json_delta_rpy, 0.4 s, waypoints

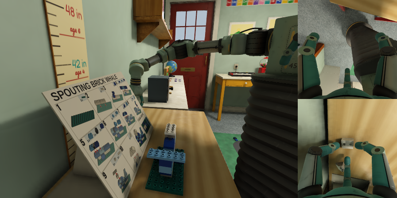R 500 -590 30, 8 -6 -100, -55 83 -9, 45, tips 0 -31 147, 27 15 147, -27 15 146. L 345 114 325, 0 0 -100, 10 -100 0, 142, tips 0 82 147, 71 -41 147, -71 -41 147. Base. Camera 806 230 334, -43 -86 -27, -90 44 0

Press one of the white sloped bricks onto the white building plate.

{"right": {"position": {"x": 0.6, "y": 0.0, "z": -8.6}, "rotation": {"roll": 0.0, "pitch": -0.2, "yaw": 0.0}, "thumb": {"thumb_x": 0.0, "thumb_y": -0.4, "thumb_z": -0.4}, "index": {"index_x": 0.3, "index_y": 0.1, "index_z": 0.1}, "middle": {"middle_x": -0.4, "middle_y": 0.1, "middle_z": 0.1}}, "left": {"position": {"x": -0.2, "y": 0.1, "z": 0.1}, "rotation": {"roll": -0.1, "pitch": 0.0, "yaw": 0.0}}, "base": {"forward": 0.0, "left": 0.1, "turn_left": 0.0}}
